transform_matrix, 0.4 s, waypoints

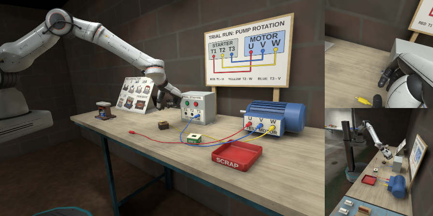R 561 -535 873, 17 33 -93, 88 -47 -1, 9, tips 24 45 155, 25 88 157, 9 62 106, -14 57 94, -31 56 84. Base. Camera -342 -950 1111, 88 42 -22, 42 -91 -8
matrix: 0.439 0.882 0.170 0.561 0.817 -0.471 0.334 -0.535 0.375 -0.007 -0.927 0.873; gripper: 0.009; thumb: 0.024 0.045 0.155; index: 0.025 0.088 0.157; middle: 0.009 0.062 0.106; ring: -0.014 0.057 0.094; little: -0.031 0.056 0.084
base: 0.000 0.000 0.000

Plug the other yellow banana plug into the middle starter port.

matrix: 0.440 0.881 0.172 0.578 0.816 -0.472 0.332 -0.508 0.374 -0.006 -0.927 0.792; gripper: 0.008; index: 0.027 0.088 0.157; little: -0.030 0.056 0.084
